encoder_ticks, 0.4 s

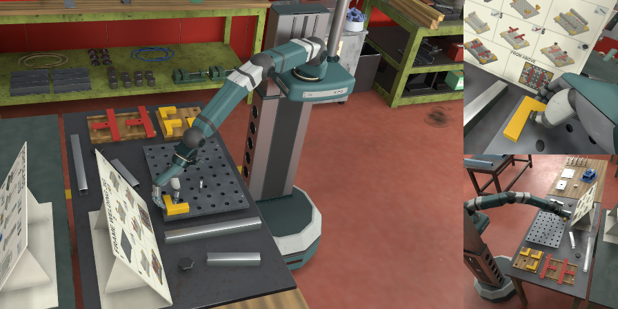R joints 62 77 46 17 39, 465 -688 51, 41 3 -91, -4 -100 -5, 18, tips 15 30 124, 23 63 125, 7 64 125. Torso joints 696. Base. Camera 1602 -996 1196, -72 33 -61, 34 94 10
2752,2923,2567,2239,2494,18,15,30,124,23,63,125,7,64,125,696,0,0,2048

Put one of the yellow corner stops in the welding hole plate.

2751,2927,2562,2243,2496,23,15,27,124,23,66,125,7,67,126,696,0,0,2048
